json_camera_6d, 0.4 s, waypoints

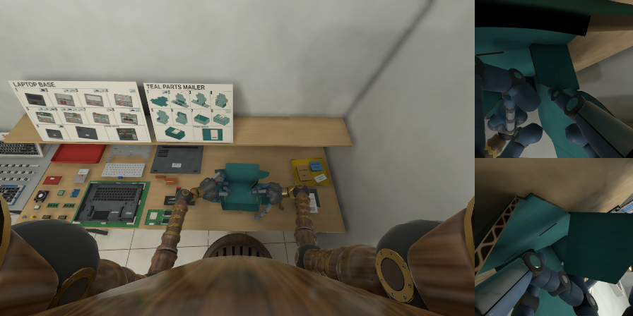R 106 225 1110, -86 15 49, -50 -37 -78, 0, tips 0 33 126, 139 0 161, -1 37 191, -29 -3 189. L -70 159 1102, 72 -14 68, -68 -37 64, 15, tips 0 1 179, 34 0 132, 0 -34 132, -35 0 132. Base. Head 0 60. Camera 1109, 0 -50 -87
{"right": {"position": [0.106, 0.225, 1.110], "rotation": [-0.060, 0.919, -0.391, -0.505, -0.365, -0.782], "gripper": 0.000, "thumb": [0.000, 0.033, 0.126], "index": [0.139, 0.000, 0.161], "middle": [-0.001, 0.037, 0.191], "ring": [-0.029, -0.003, 0.189]}, "left": {"position": [-0.070, 0.159, 1.102], "rotation": [-0.162, 0.919, 0.360, -0.677, -0.369, 0.636], "gripper": 0.015, "thumb": [0.000, 0.001, 0.179], "index": [0.034, 0.000, 0.132], "middle": [0.000, -0.034, 0.132], "ring": [-0.035, 0.000, 0.132]}, "base": [0.000, 0.000, 0.000], "head": [0.001, 1.050]}

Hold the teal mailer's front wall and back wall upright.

{"right": {"position": [0.106, 0.226, 1.109], "rotation": [-0.062, 0.919, -0.390, -0.507, -0.366, -0.781], "gripper": 0.000, "thumb": [0.000, 0.035, 0.123], "index": [0.140, 0.000, 0.160], "middle": [-0.001, 0.032, 0.189], "ring": [-0.035, 0.001, 0.190]}, "left": {"position": [-0.069, 0.163, 1.109], "rotation": [-0.158, 0.923, 0.351, -0.673, -0.361, 0.646], "gripper": 0.033, "thumb": [0.000, 0.019, 0.187], "index": [0.034, 0.000, 0.132], "middle": [0.000, -0.034, 0.133], "ring": [-0.034, 0.000, 0.132]}, "base": [0.000, 0.000, 0.000], "head": [-0.001, 1.049]}
